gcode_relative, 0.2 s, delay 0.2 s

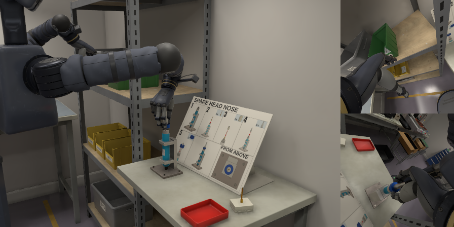R 469 -273 202, -1 1 -100, -94 -33 1, 27, tips 15 25 125, 24 68 125, 7 66 126, -10 43 56, -22 42 51. L 386 126 388, 0 0 -100, -100 0 0, 96, tips 15 12 123, 21 -106 124, 4 -106 125, -13 -107 122, -28 -104 102. Base. Camera -326 -1102 532, 68 69 -25, 71 -71 -1

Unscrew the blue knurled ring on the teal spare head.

T1 G91 G1 X0.4 Y0.1 Z-0.1 A-0.1 B-0.1 C-22.0 S37.6
T1 M100 (thumb) -0.6 -3.0 0.0
T1 M100 (index) 0.0 3.4 0.0
T1 M100 (middle) 0.0 4.1 -0.1
T1 M100 (ring) 0.2 -0.3 1.3
T1 M100 (little) 0.3 -1.0 1.4
